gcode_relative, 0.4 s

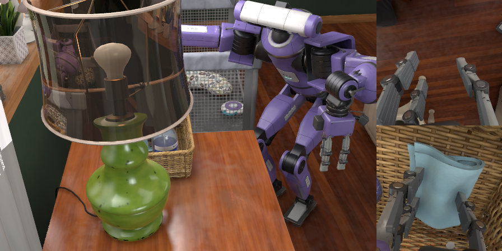R 657 -235 677, -1 0 -100, -69 -72 1, 60. L 552 410 816, 0 -1 -100, -66 -75 1, 58. Camera 1663 843 1652, -63 -57 -54, -66 75 -2

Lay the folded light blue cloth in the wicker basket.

T1 G91 G1 X-0.1 Y0.0 Z3.0 A0.0 B0.0 C0.0 S79.7
